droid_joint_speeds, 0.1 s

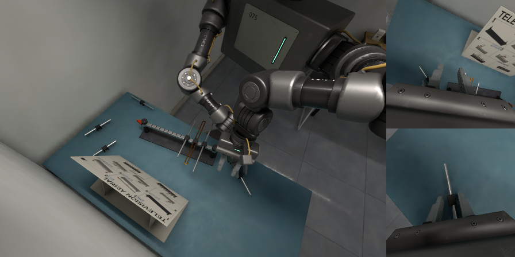R joints 56 -18 -112 77 -31 -37 -89, 326 262 38, 17 54 -82, 95 -30 0, 34. L joints 119 25 -124 127 -70 -8 36, 491 241 311, 30 16 -94, 49 -87 0, 34. Torso joints 858. Base. Camera 745 313 861, -40 -39 -83, -77 63 8

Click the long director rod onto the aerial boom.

[-0.04, 0.03, 0.02, 0.00, 0.02, -0.02, -0.07, 0.69, 0.00, 0.00, 0.00, 0.00, 0.00, 0.00, -0.01, 0.69, 0.001, 0.000, 0.000, 0.00]
